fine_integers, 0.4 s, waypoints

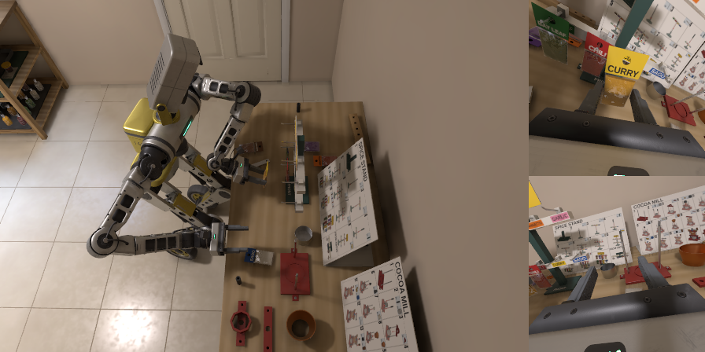R 448 -319 150, 96 29 0, 29 -96 0, 72. L 427 -33 125, 89 17 -42, 29 -93 24, 49. Base. Camera 720 -801 1402, -19 51 -84, 95 30 -4
44840,-31913,14978,-20660,-3054,-20608,7232,42714,-3259,12470,25465,5905,16728,4938,0,0,0

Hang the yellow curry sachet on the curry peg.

44834,-31920,14966,-20643,-3068,-20608,7232,44748,-7372,8773,25836,3820,19269,4772,-3,3,3
